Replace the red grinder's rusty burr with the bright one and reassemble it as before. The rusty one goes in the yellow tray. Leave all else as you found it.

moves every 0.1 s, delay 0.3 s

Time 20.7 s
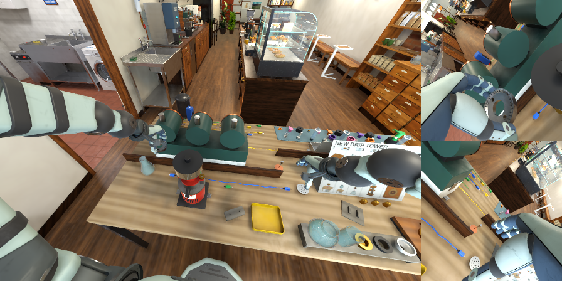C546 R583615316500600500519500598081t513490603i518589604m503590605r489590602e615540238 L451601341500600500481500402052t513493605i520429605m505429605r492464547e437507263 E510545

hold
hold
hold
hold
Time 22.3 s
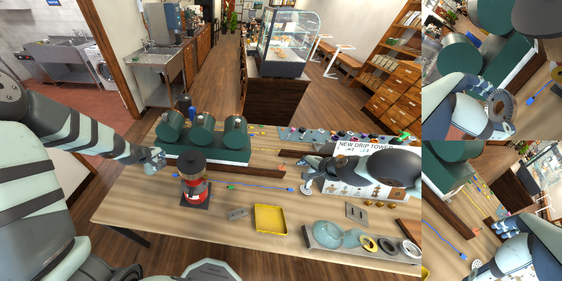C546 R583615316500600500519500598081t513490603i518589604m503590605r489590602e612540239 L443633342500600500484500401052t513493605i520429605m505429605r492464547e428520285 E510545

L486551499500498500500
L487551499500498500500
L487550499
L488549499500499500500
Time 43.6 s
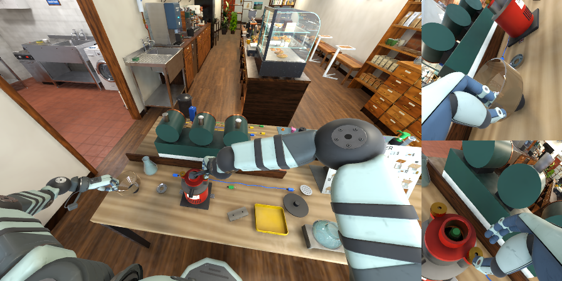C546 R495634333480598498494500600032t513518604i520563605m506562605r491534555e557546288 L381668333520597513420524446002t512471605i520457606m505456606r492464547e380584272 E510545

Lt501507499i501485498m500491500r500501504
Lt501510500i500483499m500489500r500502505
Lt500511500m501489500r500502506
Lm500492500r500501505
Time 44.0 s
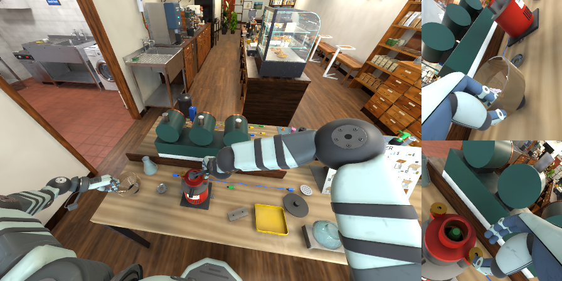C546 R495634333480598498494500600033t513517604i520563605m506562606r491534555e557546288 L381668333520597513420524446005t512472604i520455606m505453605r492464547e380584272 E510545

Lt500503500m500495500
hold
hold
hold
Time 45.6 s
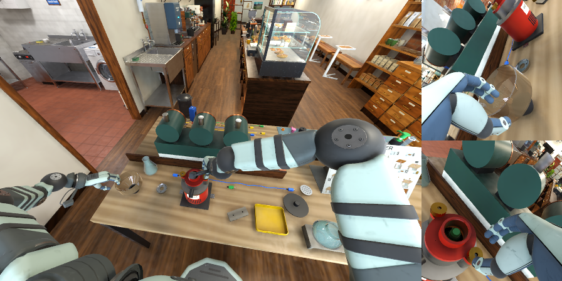C546 R495634333480598498494500600034t513516604i520563605m506563605r491534555e557546288 L382659333520597513420524446033t512484604i520438605m505438605r492466555e381577273 E510545

L550483500495490500500e525456519
L552484500494490500500e527460516
L551486500494490500500
L551486501494490500500
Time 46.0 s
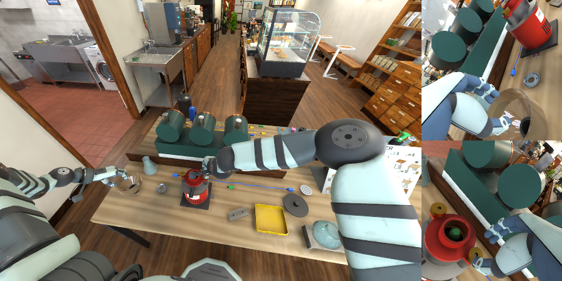C546 R495635333480598498494500600034t513516604i520563605m506563605r491534555e557546288 L397651334519598510426521437033t512484604i520438605m505438605r492466555e387560281 E510545

L551485501495490499500
L553484501495490499500
L552485501495490500500
L552485502495490500500
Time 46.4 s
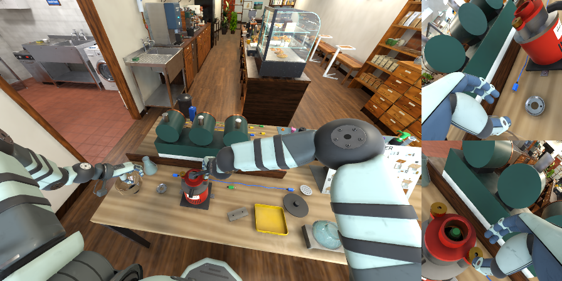C546 R495635333480598498494500600034t513516604i520563605m506563605r491534555e557546288 L418646334518598505436515425033t512484604i520438605m505438605r492466555e399544287 E510545

L551485502495490499500
L552485502494490499500
L552486502494489500500
L549489502495490500500
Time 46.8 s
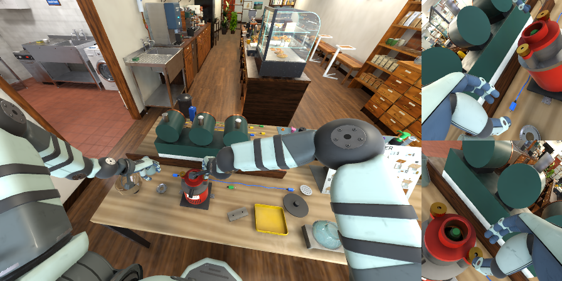C546 R494635333480598498494500600034t513516604i520563605m506563605r491534555e557546288 L439640335518598500448509415033t512484604i520438605m505438605r492466555e412534290 E510545

L543492502496492499500
L533495501497494499500
L522497500498496500500
L512499499499498500500
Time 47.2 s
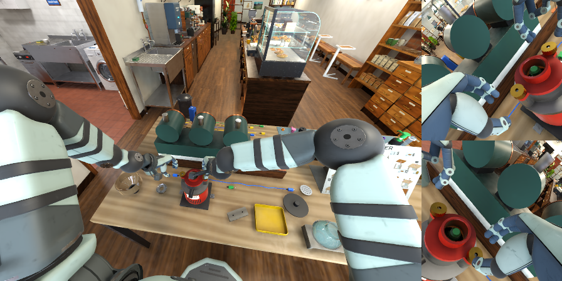C546 R494635333480598498494500600034t513516604i520563605m506563605r491534555e556546288 L459635335519598495460502408033t512484604i520438605m505438605r492466555e429526291 E510545

L504499499500499500500
L501499499
hold
hold
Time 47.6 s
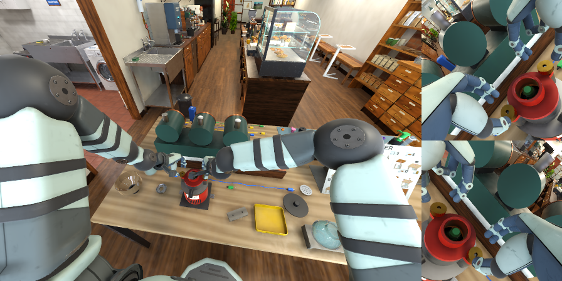C546 R494635333480598498494500600034t513516604i520563605m506563605r491534555e556546288 L467634335519598493465500406033t512484604i520438605m505438605r492466555e439524291 E510545

hold
hold
hold
L502499499
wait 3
R501505498 L501504498
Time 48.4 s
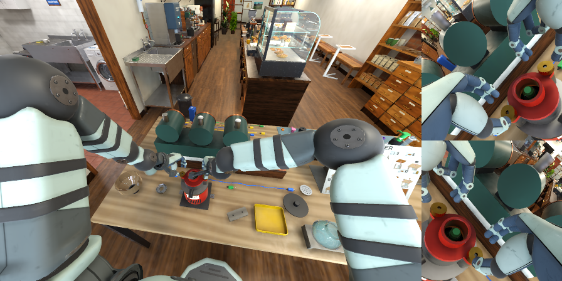C546 R494635333480598498494500600034t513516604i520563605m506563605r491534555e556546288 L467634336519598493465500406033t512484604i520438605m505438605r492466555e439524291 E510545

R501511498 L500511498
R501519498500501501500 L501518499
R500522500 L500521501
R490515506 L494515511500501500500
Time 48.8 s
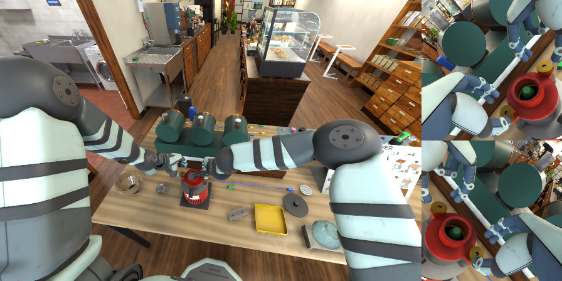C546 R494636332480598498494500600034t513516604i520563605m506563605r491534555e556546288 L468635336519598493465500406033t512484604i520438605m505438605r492466555e439524292 E510545

R483505513 L490505519
R491500512 L498500514
R507499508 L510499504
R518500503 L518500497
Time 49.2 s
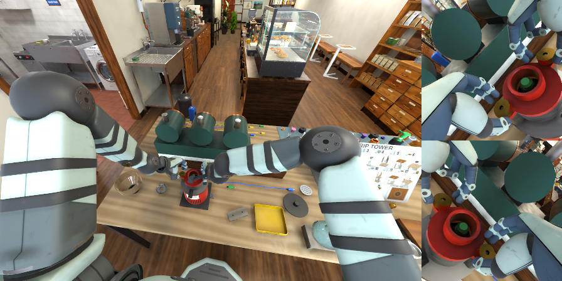C546 R491643334479598498495500600035t513515604i520563605m506563605r491534555e553552290 L466642338519598493464500407035t512485604i520438605m505438605r492466555e438530297 E510545

R522500501t498502500e517502500 L521500493t502498501
R524500500t493503500e518503500 L522500490t507496501
R525500497t489505500e517499498 L521500487t512495502
R523499483t487508500e513492496 L512498477t515490501
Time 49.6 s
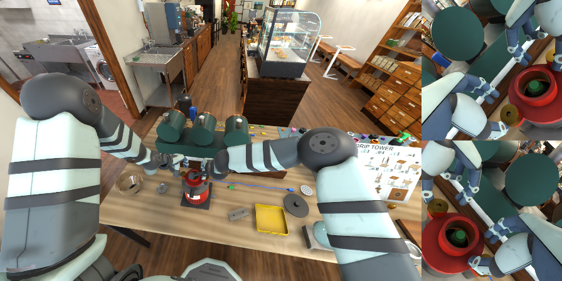C546 R494643337478598498495500600036t520514605i520563605m506563605r491534555e555553291 L469643341519598493464500407037t505487603i520438605m505438605r492466555e441531299 E510545

R513497471t489512499e506491496 L498497469t511489500
R496497472t498503499e495495499 L485498475t501498499
R484499482t502500500 L480500485t497501499
R480499490t503498500 L480501493t496503500i501513499
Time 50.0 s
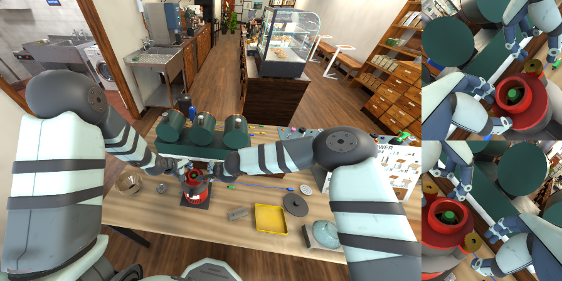C546 R500643332479598499495500600034t512516605i520563605m506563605r491534555e559552290 L472642334519598493464500407035t515483605i520435606m505438605r492466555e443530298 E510545

R478500492i501497500 L480502499i501509499
R476501494i502491499 L479502504i500502500m498511498
R476501498i501487499m500498500 L480502508t499500500m499513498
R480500511i501487499m501494499 L489500518m499512498
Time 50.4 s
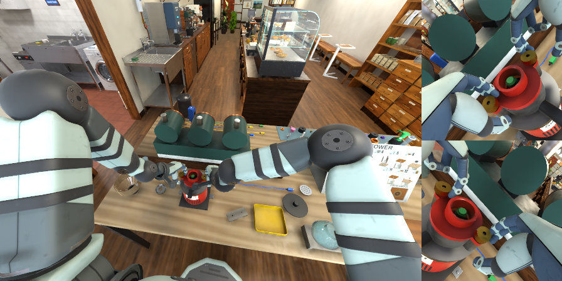C546 R495643327479598500496499600038t512517604i518572606m506563605r491534555e555550289 L466642330520598493464501407038t514483604i520438605m507428607r492466555e435529296 E510545

R490498526i501495500m501491499 L502498527i497508499m500503499
R501498526i501502500m500495499 L515497522m500498500
R509499517i502509502m500499500 L519500510i499500500
R518501507i501505501m500501500 L518501499i500498500m500497501
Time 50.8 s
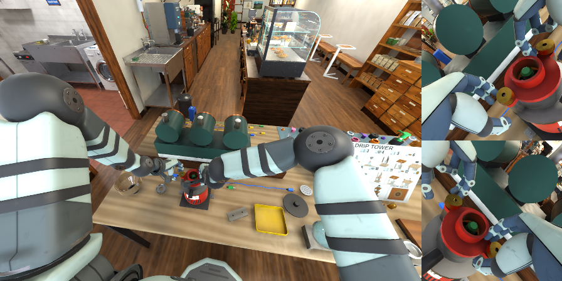C546 R490643332480598499495500600029t512517604i518555604m505563605r491534555e551552291 L463642337520598493464501407032t513484605i520437606m505441605r492466555e434531297 E510545

R521500502i500503501 L519500493t503497500
R524500500 L521501490t507494500
R526501497t492504500 L521501487t512494501
R523499484501500499500t488507499e515496497 L512498477t514490501
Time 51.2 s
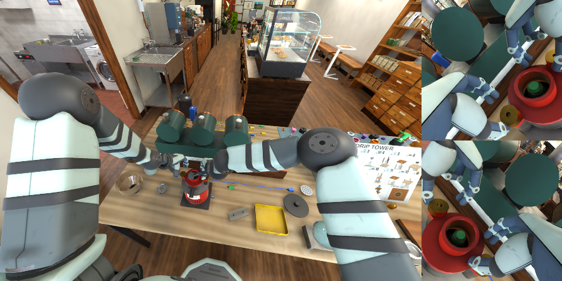C546 R493643337478598498495501600036t519513605i520561605m505561605r491534555e554553291 L469642341519598493464500407038t505488604i519438605m505438605r492466555e441531299 E510545

R514497472t490510499 L498497470t510489500
R496497472t496504499 L485498475t501498500
R484499482t501500500 L480500485t497501500i501508500
R480500490t502498500 L479500493t496503500i501513500
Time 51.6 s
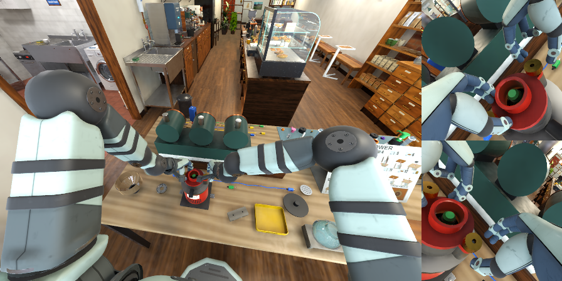C546 R500643332479598499495500600034t513516604i520562606m505562605r491534555e559551290 L473642334519598493464500407035t515483605i519434605m505438605r492466555e443530298 E510545

R478500493i501497499 L479501500i501510499m499505499
R476501495i502491499 L480502504i500502500m498511498
R476501498i501487498 L480502507m499513498
R480500511i501487499m501495500 L489500517i498506499m499511497
